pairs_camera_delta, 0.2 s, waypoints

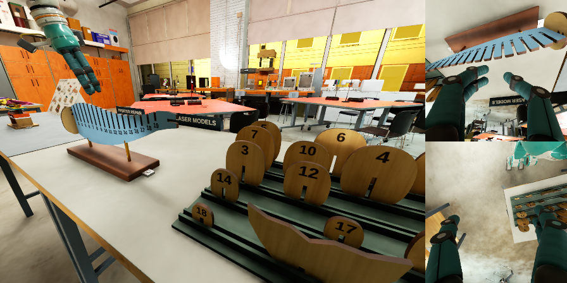R 368 -193 -253, 0 94 34, -75 -22 62, 126, tips 0 -75 146, 12 74 147, -12 74 147. L -350 -155 455, 23 85 47, -65 -22 72, 25, tips 0 22 146, 12 -21 147, -12 -21 147. Base. Head 41 20. Camera 1065, 0 -94 -34

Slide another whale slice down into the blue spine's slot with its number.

R: position x=+0 y=+0 z=+1 | L: position x=+58 y=+11 z=-22 rotation rx=-0.6 ry=+9.6 rz=+4.3 grip=+1 thumb thumb_x=+0 thumb_y=+1 thumb_z=+0 index index_x=+0 index_y=-1 index_z=+0 middle middle_x=+0 middle_y=-1 middle_z=+0 | base forward=+0 left=+0 turn_left=+0.0 | head pan=-0.1 tilt=+0.0
